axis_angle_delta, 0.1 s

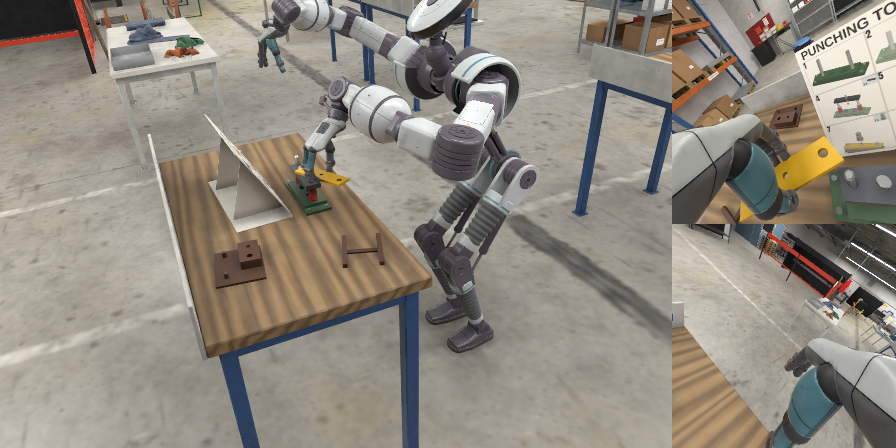R 592 -516 333, 1 1 -100, 31 -95 -1, 119, tips 21 -14 152, 30 130 154, 6 130 155. L 650 172 164, 0 1 -100, -89 -46 0, 46, tips 22 -25 153, 33 -91 155, 9 -92 154. Base. Camera 1108 1621 894, -27 -81 -52, -93 36 -8

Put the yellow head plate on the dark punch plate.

right position: -0.1 0.0 0.0; rotation: 0.70 -0.71 0.12 0.1; thumb: 0.0 0.0 0.0; index: 0.0 0.0 0.0; middle: 0.0 0.0 0.0
left position: 0.3 -4.9 1.9; rotation: -0.01 0.02 -1.00 6.6; gripper: 3.1; thumb: 0.2 -2.2 -0.5; index: -0.1 1.2 -0.2; middle: -0.1 1.1 -0.3
base: 0.0 0.0 0.0
